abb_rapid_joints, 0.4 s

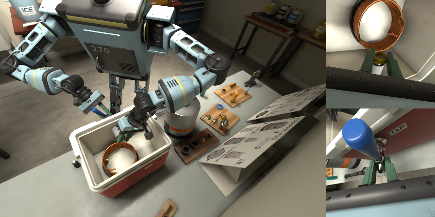R joints 82 29 -87 119 46 -44 60, 392 74 915, 21 74 -64, 64 -60 -48, 21. L joints 108 56 -102 113 83 -48 -81, 496 192 925, 26 -41 -87, 60 -64 48, 28. Torso joints 457. Base. Camera 807 392 1542, -64 -8 -76, -19 98 6
T_ROB_R: MoveAbsJ [81.7,28.8,-87.2,119.0,46.3,-44.4,60.4], vmax, fine, tool0;
T_ROB_R: g_MoveTo 20.6;
T_ROB_L: MoveAbsJ [107.5,56.4,-102.4,112.6,83.0,-47.7,-80.8], vmax, fine, tool0;
T_ROB_L: g_MoveTo 27.6;
Set_torso [457.1];
Set_base [0.0,0.0,0.0];

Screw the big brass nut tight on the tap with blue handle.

T_ROB_R: MoveAbsJ [82.1,27.5,-87.5,119.8,42.8,-48.4,61.9], vmax, fine, tool0;
T_ROB_R: g_MoveTo 0.0;
T_ROB_L: MoveAbsJ [108.4,54.3,-102.6,110.6,85.7,-51.4,-81.3], vmax, fine, tool0;
T_ROB_L: g_MoveTo 17.7;
Set_base [0.1,0.0,0.0];
